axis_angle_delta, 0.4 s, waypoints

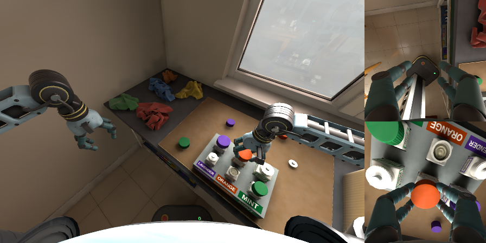R 342 -259 109, 0 0 -100, 31 95 0, 37, tips 19 -26 130, 19 27 131, -19 27 131, -19 -27 131. L 364 296 193, 0 0 -100, 68 -73 1, 51, tips 19 34 131, 19 -34 131, -19 -34 131, -19 34 131. Base. Head 0 51. Camera 128 0 583, 63 0 -78, 0 -100 0

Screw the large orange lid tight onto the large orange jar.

right position: 0.0 0.0 0.1; rotation: 0.00 0.00 1.00 32.6; gripper: 5.1; thumb: 0.0 -0.8 0.0; index: 0.0 0.7 0.0; middle: 0.0 0.7 0.0; ring: 0.0 -0.8 0.0
left position: 0.0 0.0 0.0; gripper: 5.2; thumb: 0.0 0.0 0.0; index: 0.0 0.0 0.0; middle: 0.0 0.0 0.0; ring: 0.0 0.0 0.0
base: 0.0 0.0 0.0
